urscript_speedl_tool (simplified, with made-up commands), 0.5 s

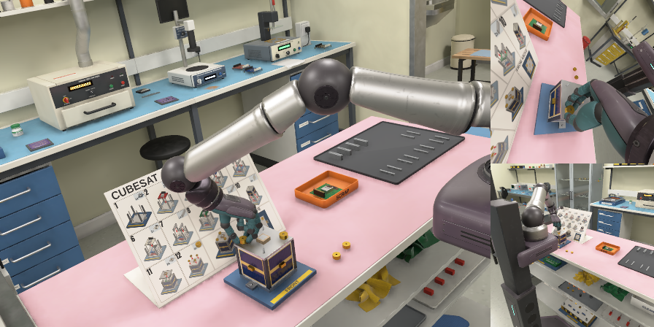R -91 597 912, 0 100 0, 94 0 33, 10, tips 15 33 124, 25 59 126, 6 59 125, -10 43 56, -22 42 51. Base. Camera 1585, -6 41 91, 99 14 0

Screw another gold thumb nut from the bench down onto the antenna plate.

speedl(in_tool([0.000, -0.001, 0.000, 0.01, -0.01, 0.03]), a=5)
rq_move(254)
set_thumb([-0.003, -0.004, 0.003])
set_index([0.001, 0.002, 0.001])
set_middle([0.001, 0.003, 0.002])
set_ring([0.000, 0.000, 0.000])
set_little([0.000, 0.000, 0.000])
set_base([0.000, 0.000, 0.000])
